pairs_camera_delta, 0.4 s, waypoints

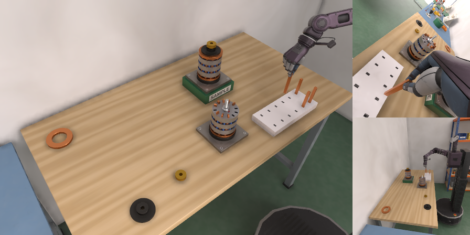R 452 -173 1144, 0 70 72, -81 42 -41, 0, tips 12 34 104, 13 47 105, 6 37 53, -8 35 48, -18 35 43. Base. Camera 891, 0 -69 -72

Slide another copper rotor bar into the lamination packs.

position x=-79 y=+22 z=-60 rotation rx=-0.8 ry=+0.0 rz=+0.8 grip=+1 thumb thumb_x=+1 thumb_y=+13 thumb_z=-5 index index_x=+2 index_y=-13 index_z=-5 middle middle_x=+0 middle_y=+0 middle_z=-1 ring ring_x=-1 ring_y=+1 ring_z=-1 little little_x=+0 little_y=-1 little_z=+1 | base forward=+0 left=+0 turn_left=+0.0
